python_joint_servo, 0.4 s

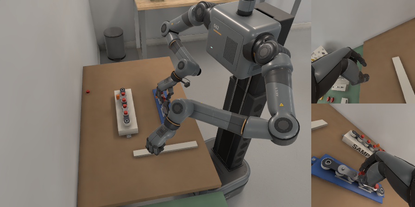R joints 19 55 -79 137 -8 -96 107, 354 -130 84, 0 -2 -100, 93 -36 0, 10, tips 18 34 123, 25 61 124, 6 60 124, -14 43 56. L joints 34 63 -56 120 25 -72 78, 561 200 154, 0 0 -100, -99 -17 0, 13, tips 16 -26 123, 25 -67 125, 6 -44 75, -13 -40 66. Torso joints 783. Base. Camera 821 764 1012, -30 -66 -69, -90 43 -2
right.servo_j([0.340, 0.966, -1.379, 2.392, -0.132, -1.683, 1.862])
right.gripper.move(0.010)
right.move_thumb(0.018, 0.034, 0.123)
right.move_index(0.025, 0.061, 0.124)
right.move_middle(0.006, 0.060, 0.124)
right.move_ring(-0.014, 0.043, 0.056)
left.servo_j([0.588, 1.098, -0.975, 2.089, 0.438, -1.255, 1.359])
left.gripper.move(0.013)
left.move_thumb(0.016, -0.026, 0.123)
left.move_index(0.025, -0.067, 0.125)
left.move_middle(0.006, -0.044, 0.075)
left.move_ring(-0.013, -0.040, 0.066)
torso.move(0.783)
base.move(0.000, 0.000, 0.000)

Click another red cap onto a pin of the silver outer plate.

right.servo_j([0.332, 0.926, -1.408, 2.336, -0.192, -1.659, 1.890])
right.gripper.move(0.000)
right.move_thumb(0.020, 0.058, 0.113)
right.move_index(0.024, 0.046, 0.118)
right.move_middle(0.006, 0.048, 0.118)
right.move_ring(-0.013, 0.043, 0.057)
left.servo_j([0.588, 1.098, -0.975, 2.089, 0.437, -1.256, 1.360])
left.move_thumb(0.016, -0.026, 0.124)
left.move_index(0.025, -0.066, 0.125)
left.move_middle(0.006, -0.043, 0.075)
left.move_ring(-0.013, -0.040, 0.067)
